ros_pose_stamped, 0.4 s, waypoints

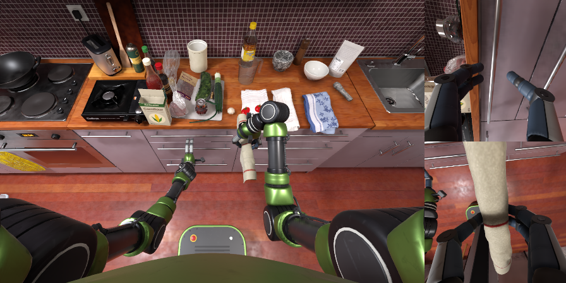R 483 -149 1033, 2 -7 -100, 0 -100 7, 33, tips 0 -26 145, 12 23 147, -12 25 147. L 615 123 813, 100 0 -10, -10 0 -100, 40, tips 0 29 146, 12 -28 146, -12 -28 146. Base. Head 0 60. Camera 100 0 1736, 50 0 -87, 0 -100 0
right_pose: {position: {x: 0.4831, y: -0.1486, z: 1.0333}, orientation: {x: 0.999, y: 0.001, z: 0.008, w: 0.035}}
right_gripper: {position: 0.0333}
right_thumb: {thumb_x: 0.0000, thumb_y: -0.0264, thumb_z: 0.1450}
right_index: {index_x: 0.0115, index_y: 0.0235, index_z: 0.1473}
right_middle: {middle_x: -0.0115, middle_y: 0.0246, middle_z: 0.1467}
left_pose: {position: {x: 0.6150, y: 0.1234, z: 0.8134}, orientation: {x: -0.525, y: 0.523, z: -0.474, w: 0.476}}
left_gripper: {position: 0.0398}
left_thumb: {thumb_x: 0.0000, thumb_y: 0.0291, thumb_z: 0.1457}
left_index: {index_x: 0.0115, index_y: -0.0279, index_z: 0.1464}
left_middle: {middle_x: -0.0115, middle_y: -0.0278, middle_z: 0.1464}
base: {forward: 0.0000, left: 0.0000, turn_left: 0.000}
head: {pan: -0.001, tilt: 1.050}

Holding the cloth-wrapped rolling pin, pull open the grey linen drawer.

right_pose: {position: {x: 0.4828, y: -0.1481, z: 1.0339}, orientation: {x: 0.999, y: 0.001, z: 0.008, w: 0.035}}
right_gripper: {position: 0.0183}
right_thumb: {thumb_x: 0.0000, thumb_y: -0.0036, thumb_z: 0.1366}
right_index: {index_x: 0.0115, index_y: 0.0046, index_z: 0.1410}
right_middle: {middle_x: -0.0115, middle_y: 0.0068, middle_z: 0.1412}
left_pose: {position: {x: 0.6289, y: 0.1231, z: 0.8122}, orientation: {x: -0.525, y: 0.523, z: -0.474, w: 0.476}}
left_gripper: {position: 0.0305}
left_thumb: {thumb_x: 0.0000, thumb_y: 0.0241, thumb_z: 0.1457}
left_index: {index_x: 0.0115, index_y: -0.0240, index_z: 0.1465}
left_middle: {middle_x: -0.0115, middle_y: -0.0238, middle_z: 0.1464}
base: {forward: 0.0001, left: 0.0001, turn_left: 0.000}
head: {pan: 0.001, tilt: 1.049}
